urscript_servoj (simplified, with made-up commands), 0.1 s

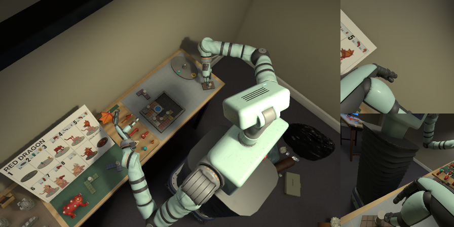R joints 50 65 -52 85 157 -122 -39, 383 -318 83, -34 -16 -93, -42 91 0, 13, tips 12 22 105, 12 58 106, 6 37 62. L joints 5 39 0 125 67 -25 86, 479 206 266, 36 -92 12, -93 -36 2, 81, tips 13 10 103, 18 -89 104, 3 -89 105. Torso joints 255. Base. Camera 88 426 1265, 24 -33 -91, -72 -69 6
right: servoj([0.8772, 1.1417, -0.9016, 1.4765, 2.7411, -2.1293, -0.6781])
right: rq_move(213)
right: set_thumb([0.012, 0.022, 0.105])
right: set_index([0.012, 0.058, 0.106])
right: set_middle([0.006, 0.037, 0.062])
left: servoj([0.0871, 0.6759, -0.0042, 2.1873, 1.1671, -0.4339, 1.5006])
left: rq_move(0)
left: set_thumb([0.013, 0.010, 0.103])
left: set_index([0.018, -0.089, 0.104])
left: set_middle([0.003, -0.089, 0.105])
set_torso([0.255])
set_base([0.000, 0.000, 0.0000])

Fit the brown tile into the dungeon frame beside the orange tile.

right: servoj([0.8762, 1.1445, -0.9033, 1.4765, 2.7431, -2.1416, -0.6876])
right: set_thumb([0.013, 0.021, 0.105])
set_base([0.000, 0.000, -0.0001])
